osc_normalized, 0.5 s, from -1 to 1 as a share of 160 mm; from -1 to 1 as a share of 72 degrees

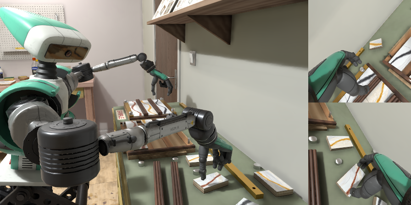R 550 -261 70, -1 -1 -100, 84 55 -1, 64, tips 15 7 124, 24 86 125, 7 87 125, -10 40 66, -22 39 60. L 561 406 170, -1 0 -100, -95 31 1, 64, tips 15 -7 124, 24 -87 125, 7 -87 125, -10 -41 66, -22 -39 60. Base. Camera 242 -888 463, 20 95 -25, 98 -22 -2

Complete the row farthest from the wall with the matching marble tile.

[0.002, 0.001, 0.009, -0.003, -0.003, 0.658, -0.34, 0.000, 0.000, 0.000, 0.000, 0.000, 0.000, 0.000, 0.000, 0.000, 0.000, 0.000, 0.000, 0.000, 0.000, 0.000, 0.000, 0.000, 0.000, 0.000, 0.000, 0.000, -0.35, 0.000, 0.000, 0.000, 0.000, 0.000, 0.000, 0.000, 0.000, 0.000, 0.000, 0.000, 0.000, 0.000, 0.000, 0.000, 0.000, 0.000, 0.000]
